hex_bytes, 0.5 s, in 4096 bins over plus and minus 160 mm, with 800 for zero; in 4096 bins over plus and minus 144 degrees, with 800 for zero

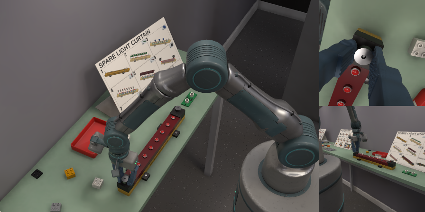R -133 1209 834, 0 100 1, -92 0 38, 24. Base. Camera 1276, 0 71 70, 100 0 0

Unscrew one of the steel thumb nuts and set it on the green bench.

8807B07FE7FE80149FFFF800800800
